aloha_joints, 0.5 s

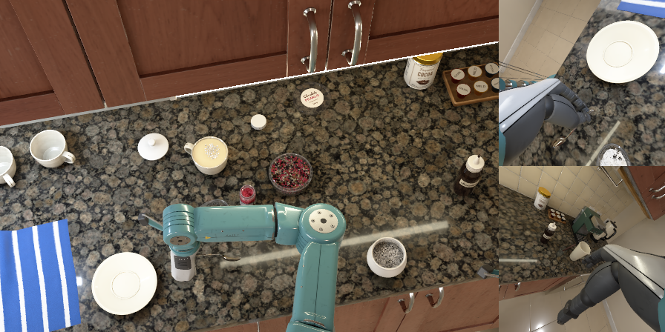R joints 122 14 -83 101 -101 96 -95, 463 1 286, 0 0 -100, 100 0 0, 96, tips 15 -12 123, 21 106 124, 4 106 125. L joints 85 19 91 110 -85 -97 82, 192 618 54, 48 26 -84, 71 44 55, 0, tips 15 -43 124, 20 -53 125, 4 -53 125. Torso joints 314. Camera -174 126 1579, 37 29 -88, 57 -82 -4
[1.489, 0.333, 1.585, 1.923, -1.479, -1.697, 1.423, 0.00, 0.015, -0.043, 0.124, 0.020, -0.053, 0.125, 0.004, -0.053, 0.125, 2.122, 0.252, -1.448, 1.767, -1.762, 1.677, -1.650, 1.00, 0.015, -0.012, 0.123, 0.021, 0.106, 0.124, 0.004, 0.106, 0.125, 0.314]

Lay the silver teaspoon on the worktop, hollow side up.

[1.451, 0.335, 1.665, 1.910, -1.430, -1.659, 1.435, 0.00, 0.018, -0.078, 0.104, 0.019, -0.028, 0.111, 0.005, -0.040, 0.118, 2.122, 0.252, -1.447, 1.767, -1.762, 1.677, -1.650, 1.00, 0.015, -0.012, 0.123, 0.021, 0.106, 0.124, 0.004, 0.106, 0.125, 0.314]
